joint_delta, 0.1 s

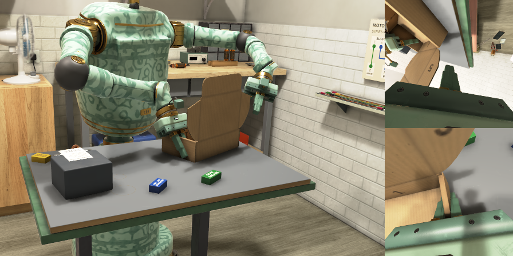R joints 82 47 -102 123 54 -92 122, 501 -190 35, 61 -6 -79, -9 -100 0, 9. L joints 97 44 -103 94 129 -33 -15, 584 89 138, 28 -74 -61, 82 51 -25, 0. Torso joints 278. Base. Camera 1216 -1136 453, -57 78 -27, 80 60 4

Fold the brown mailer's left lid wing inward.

R482494493492453495521491 L448470566446571435414500 B500500500
